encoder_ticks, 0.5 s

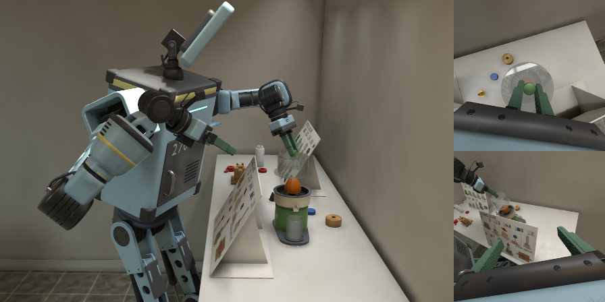R joints 36 64 15 136 -73 79 -4, 346 -253 423, 43 71 -56, 86 -52 0, 110. L joints 104 58 -80 138 -108 89 72, 400 215 303, 46 -4 -89, -11 -99 -1, 22. Torso joints 496. Base. Camera 867 -1244 714, -43 86 -26, 89 45 1
2456,2779,2216,3599,1213,2942,2001,110,3231,2709,1136,3615,820,3065,2872,22,496,0,0,2048

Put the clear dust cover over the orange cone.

2455,2778,2216,3599,1213,2942,2001,110,3169,2706,1073,3620,714,3018,2893,0,496,0,0,2048
